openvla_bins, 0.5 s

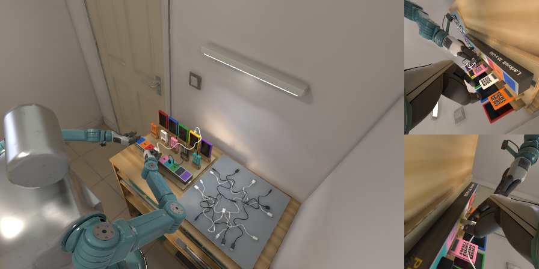R -253 108 1224, 46 -14 88, -80 -51 33, 2, tips 15 35 124, 17 60 125, 7 45 63. L -379 4 1226, 59 -35 73, -78 -50 39, 11, tips 15 -28 125, 16 -65 126, 6 -43 74. Base. Camera 1843, 9 -70 -71

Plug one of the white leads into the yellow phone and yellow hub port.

127 130 130 128 128 128 0 128 128 128 128 128 128 128 128 128 128 128 128 128 128 128 29 128 128 128 128 128 128 128 128 128 128 128 128
